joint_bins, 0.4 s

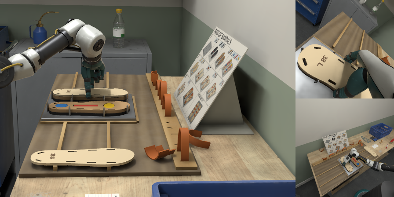R joints 27 22 88 48 -90 -45, 529 -295 57, 0 -2 -100, 64 77 -2, 82, tips 15 0 125, 24 95 126, 6 97 125, -10 43 56, -22 42 50. Torso joints 444. Base. Camera -475 -1600 525, 67 68 -29, 72 -70 3

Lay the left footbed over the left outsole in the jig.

128 128 128 128 128 128 237 128 118 128 128 135 128 128 136 128 128 128 128 128 128 128 128 128 128 128
